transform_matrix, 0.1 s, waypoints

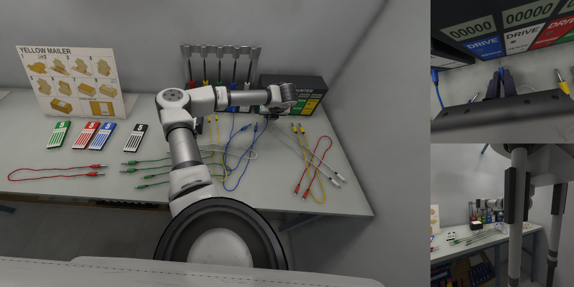R 809 -204 43, 50 -1 -87, -1 -100 1, 10. Base. Head 4 54. Camera 243 5 579, 59 4 -81, 6 -100 0
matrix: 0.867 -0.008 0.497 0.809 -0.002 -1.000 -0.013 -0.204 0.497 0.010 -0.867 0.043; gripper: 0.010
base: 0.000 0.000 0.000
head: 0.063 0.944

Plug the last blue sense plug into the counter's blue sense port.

matrix: 0.866 -0.014 0.501 0.810 -0.007 -1.000 -0.015 -0.204 0.501 0.010 -0.866 0.042; gripper: 0.000
head: 0.060 0.942
